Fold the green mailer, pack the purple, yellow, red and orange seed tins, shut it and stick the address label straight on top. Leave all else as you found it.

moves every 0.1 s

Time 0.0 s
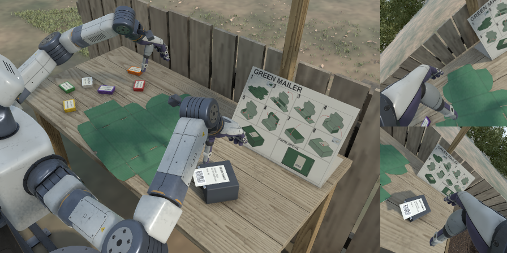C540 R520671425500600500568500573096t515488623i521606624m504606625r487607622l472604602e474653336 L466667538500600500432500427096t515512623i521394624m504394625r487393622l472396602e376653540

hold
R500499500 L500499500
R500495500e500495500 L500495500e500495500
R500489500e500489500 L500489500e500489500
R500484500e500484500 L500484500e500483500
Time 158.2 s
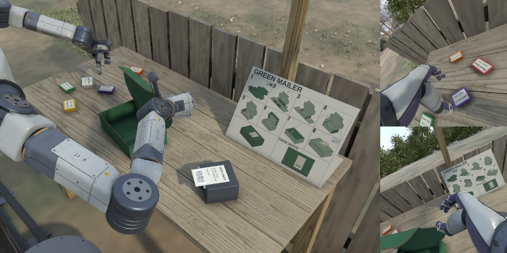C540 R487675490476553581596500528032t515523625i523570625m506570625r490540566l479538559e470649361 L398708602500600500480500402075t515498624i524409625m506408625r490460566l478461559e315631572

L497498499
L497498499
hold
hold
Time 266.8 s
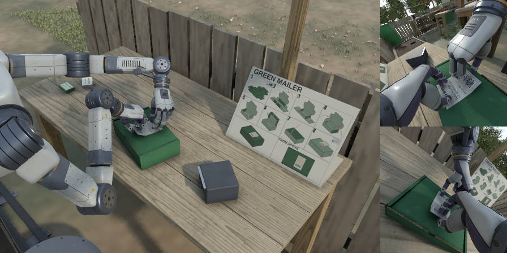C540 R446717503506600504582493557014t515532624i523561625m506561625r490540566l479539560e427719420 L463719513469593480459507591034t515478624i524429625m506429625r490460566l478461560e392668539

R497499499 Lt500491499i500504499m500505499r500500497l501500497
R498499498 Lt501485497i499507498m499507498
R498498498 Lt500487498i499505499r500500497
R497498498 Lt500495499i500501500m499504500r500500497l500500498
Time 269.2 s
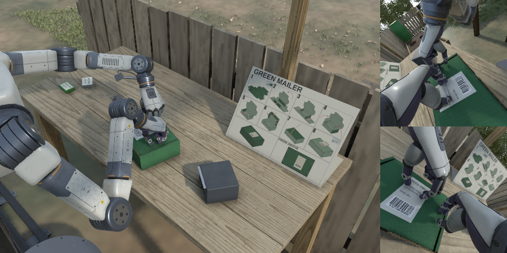C540 R466718486500600500584500554014t515532624i523561625m507561625r490540566l479539560e441715403 L457716510490599494448500586035t515479624i524429625m506428626r491460566l479461560e375671554

L492507493504496493500t500499500
L497512497502499497500
L499514500
L500511501
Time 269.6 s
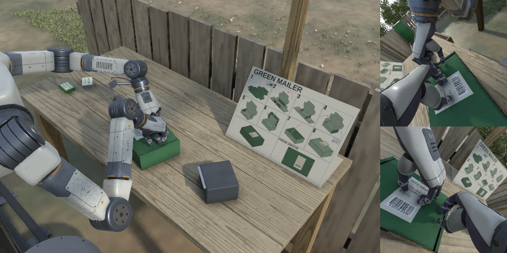C540 R466718486500600500584500554014t515532624i523561625m507561625r490540566l479539560e441715403 L456719508495600496447500585034t515478624i524429625m506429624r491460566l479461560e371673556

L500509502
Lm500499501
hold
Lm500499502
L499505501t500499500
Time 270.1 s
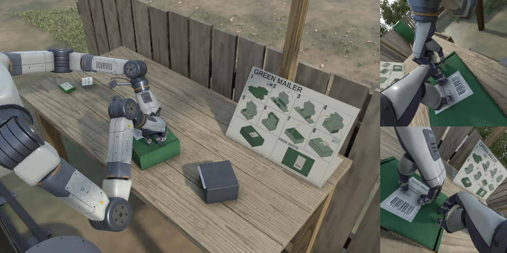C540 R466718486500600500584500554014t515532624i523561625m507561625r490540566l479539560e441715403 L456719508495600497447500585034t515478624i524429625m506429624r491460566l479461560e371673556

L497496500
L491490496e495493506
L483491490e490494508
L480498487m500500499
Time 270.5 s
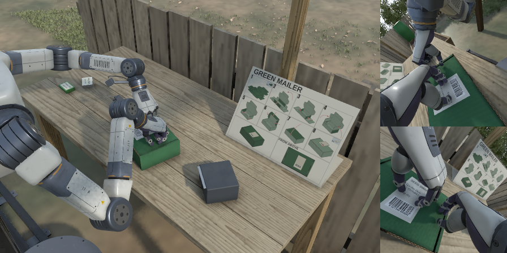C540 R467718486500600500584500554014t515532624i523561625m507561625r490540566l479539560e441715403 L452717506494600497447500585034t515478624i524429625m506428626r491460566l479461560e368671558

L484506490
L492510494
L498513499
L500511500
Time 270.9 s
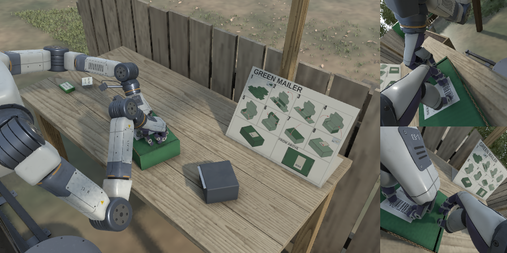C540 R466718486500600500584500554014t515532624i523561625m507561625r490540566l479539560e441715403 L448720503495600496447500585034t515478624i524429625m506429624r491460566l479461560e365673558

hold
hold
L500508501
Lm500499502
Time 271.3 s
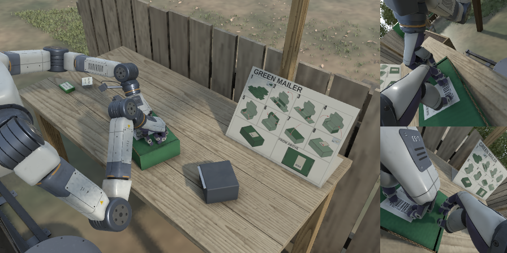C540 R466718486500600500584500554014t515532624i523561625m507561625r490540566l479539560e441715403 L448720503495600497447500585034t515478624i524429625m506429624r491460566l479461560e365673558

R501502501 L499507501
R501505500 L500505501
R500507500499500501500 L500504501m500498502
R500508500 L500504501500499501500
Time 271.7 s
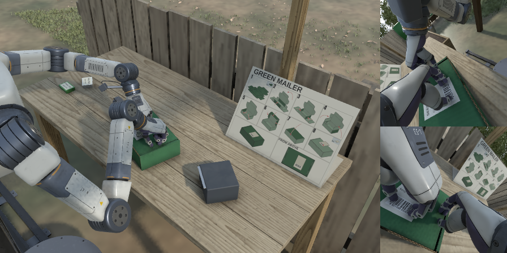C540 R466719485500600500585500553014t515532624i523561625m507561625r490540566l479539560e441715402 L448719503495600496447501584033t515478624i524429625m506430625r491460566l479461560e365674558

R500507500 Lm500497502
hold
R499507500499499501500
Lm500496502
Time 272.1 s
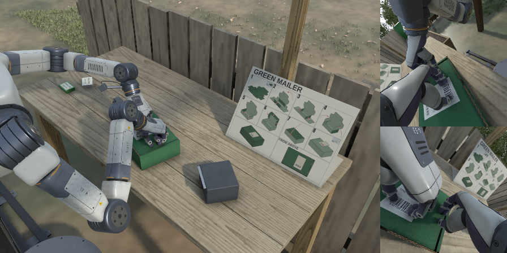C540 R466719486500600501584500554014t515532624i523561625m506561625r490540566l479539560e440715402 L448719503495600496446501584033t515477624i524429625m506430625r491460566l479461560e365674558

Ri501501501
L501503502
L502502502
L503502503m501495502
R499507500 L505502504
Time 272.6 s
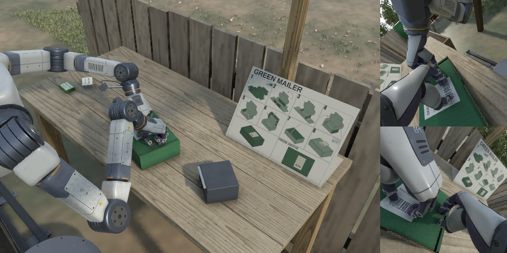C540 R466719485500600501584499554014t515532624i523560625m506561625r490540566l479539560e440715402 L448719503495600496446501584034t515477624i524429625m506429626r491460566l479461560e365674558

L507502505
Ri501502501 L507502505
L506502505m499497501
Lm499498501
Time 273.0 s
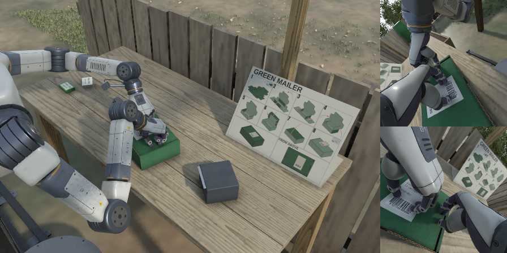C540 R466719485500600501584499554014t515532624i524561625m506561625r490540566l479539560e440715402 L450719505495600496446500584035t515477624i524429625m507427626r491460566l479461560e367673558

Ri501502500 Lm499499500
L502503501
Ri501503500 Lm499500500
R499502500t500489500i502514501m500511501 L502500502
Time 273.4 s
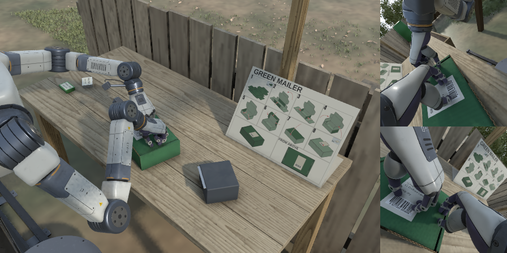C540 R466719485500600500584500554014t515533624i524562625m507561625r490540566l479539560e440715402 L451719505495600496446500584035t515477624i524429625m506427626r491460566l479461560e367673558

R500493500t500478499i503524500m500521500 L505496504500501501500m499500500
R502483496500500500500i502526499m499523499 L507496505m500501500
R505475487501500498500t500490500i499511499m500511500 L507501505
R507473476502500497500i498499500m500501500 L505507504m500502500
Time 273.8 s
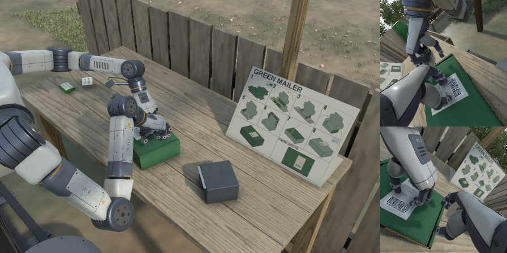C540 R467712482501600501584498554057t515512624i525585625m506583625r490540566l479539560e443714402 L453719507494600496447500585034t515477624i524429625m506428626r491460566l479461560e369673557

R510474468502500497500t500502501i498494501 L503511501
R512476464502500496500 L501512501
R514478463502500496500t500501500m500499500 Lm500499501
R514478464502500496500i500499500
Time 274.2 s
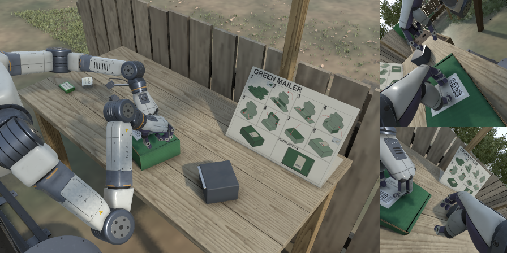C540 R472701466507600505584491554051t515514625i524580625m506580625r490540566l479539560e446712391 L454719507495600496447501585034t515478624i524429625m506430624r491460566l479461560e369673556

R515477464503501496500 Lm500498501
R512482471502501497500 L500511502
R507491485e504494485 Lm500498502
Re503497494
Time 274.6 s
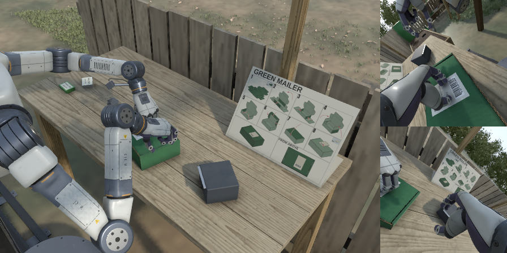C540 R476695456511599507584487553051t515514625i524580625m506580625r490540566l479539560e447709381 L454719507495600497447500585034t515478624i524429625m507430624r491460566l479461560e369673556

R502501502 Lm499497502
hold
R501501501500500500500 L499507501
L497497500m499496503
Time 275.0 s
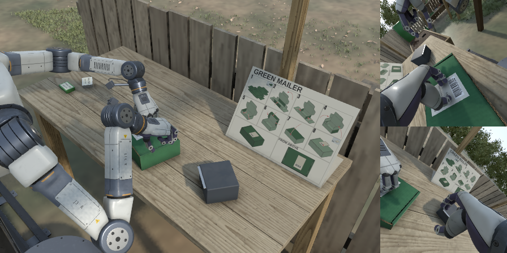C540 R476695456511599507584487553051t515514625i524580625m506580625r490540566l479539560e447708381 L453719507495600496447500585033t515478624i524429625m506429625r491460566l479461560e369673556

L492491497
R501500501 L483491489e489495508
L479497486m501502499e487498508
L484506490
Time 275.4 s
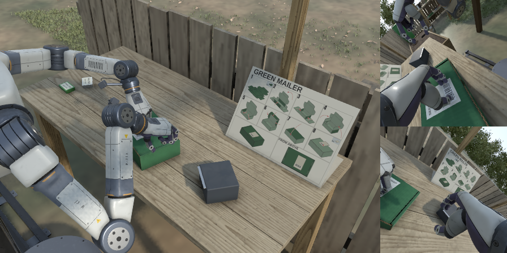C540 R476695456511599507584487553051t515514625i524580625m506580625r490540566l479539560e448709381 L447717503494600496447500585034t515477624i524429625m506427627r491460566l479461560e365672559

L493513496m501502498
L499514499m500501499
L500512500
L499511501
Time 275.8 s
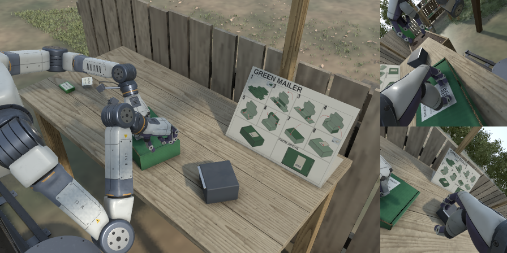C540 R476694456511599507584487553051t515514625i524580625m506580625r490540566l479539560e448709381 L446720502495600496447500585034t515478624i524429625m506429624r491460566l479461560e364674559

hold
Lt501500500
Lm500499502
L499505501t501512500i500490500m500487502
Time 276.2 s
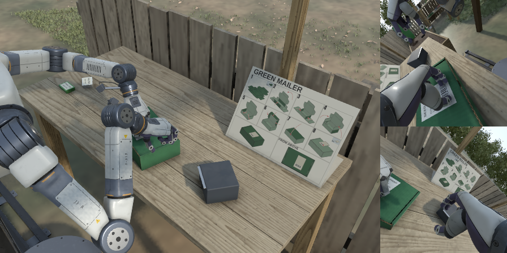C540 R476695456511599507584487553051t515514625i524580625m506580625r490540566l479539560e448709381 L446720502495600497447500585034t515478624i524429625m506430624r491460566l479461560e364674559

L499494502t501514500m500484502
L497482505500499501500t501514500m500482502
R500500500 L494472512500496500500t500504500m500491500
L488471522501492499500t499499500i500499500m500501499
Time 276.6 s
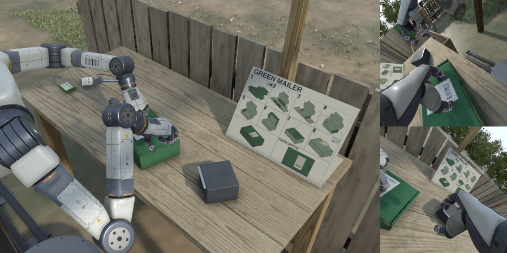C540 R476695456511599507584487553051t515514625i524580625m506580625r490540566l479539560e448709381 L444712506495600496443500582060t516491624i524419625m506413626r491460566l479461560e362671561

L482475531501489499500t499497500m500505499e468483518
L479478538501488499500
L480480539501488499500m500503500
L480480538502487499500
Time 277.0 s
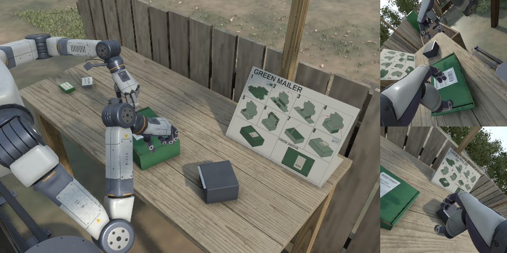C540 R476695457511599507584487553051t515514625i524580625m506580625r490540566l479539560e447709381 L436702521497600498430500571055t515489624i524419625m506418625r491460566l479461560e348664568

L479480537502487499500
L479479538502487498500
L479480538501488498500
L483484532501490499500
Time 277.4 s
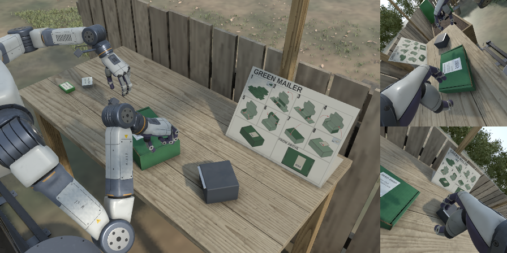C540 R476695456511599507584487553051t515514625i524580625m506580625r490540566l479539560e447709381 L427693538500600500417501556055t515489624i524419625m506418625r491460566l479461560e332659572

L491492516
L499498504500498501500
hold
L501501499500500500500
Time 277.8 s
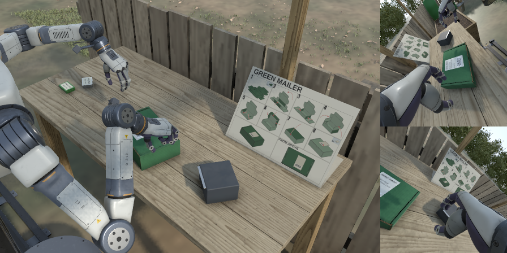C540 R476695456511599507584487553051t515514625i524580625m506580625r490540566l479539560e448709381 L426692540500600500416500554055t515489624i524419625m506418625r491460566l479461560e329658572

hold
L499500500
hold
hold
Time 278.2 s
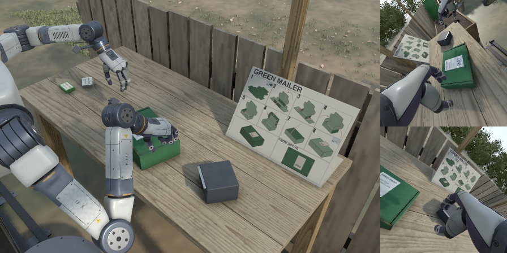C540 R476695456511599507584487553051t515514625i524580625m506580625r490540566l479539560e448709381 L426692540500600500416500554055t515489624i524419625m506418625r491460566l479461560e328658572

hold
hold
hold
hold
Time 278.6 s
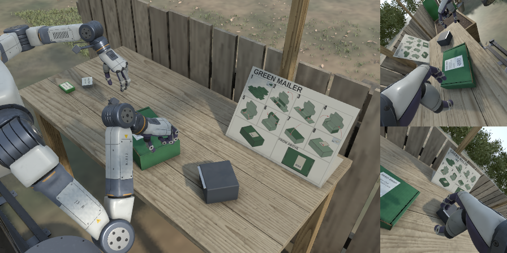C540 R476695456511599507584487553051t515514625i524580625m506580625r490540566l479539560e448709381 L426692540500600500416500554055t515489624i524419625m506418625r491460566l479461560e328658572

hold
hold
hold
hold
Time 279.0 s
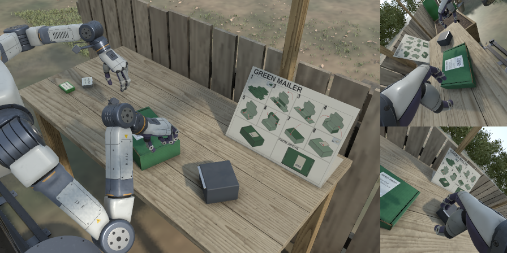C540 R476695456511599507584487553051t515514625i524580625m506580625r490540566l479539560e448709381 L426692540500600500416500554055t515489624i524419625m506418625r491460566l479461560e328658572

done
